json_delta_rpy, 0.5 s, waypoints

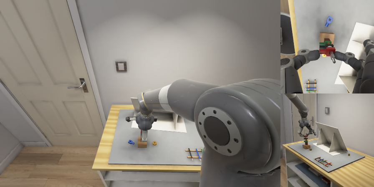R 469 223 954, 9 8 -99, 98 18 11, 33, tips 0 -30 158, 30 101 174, 0 27 160, -30 103 173. Base. Camera 26 170 1575, 80 12 -59, 15 -99 0

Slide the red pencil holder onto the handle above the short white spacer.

{"arm": {"position": {"x": -0.1, "y": 0.0, "z": -2.8}, "rotation": {"roll": 0.0, "pitch": -0.1, "yaw": 0.0}, "thumb": {"thumb_x": 0.0, "thumb_y": -1.5, "thumb_z": 0.0}, "index": {"index_x": 0.0, "index_y": -0.1, "index_z": 0.1}, "middle": {"middle_x": 0.0, "middle_y": 0.5, "middle_z": 0.0}, "ring": {"ring_x": 0.0, "ring_y": -0.3, "ring_z": 0.2}}}
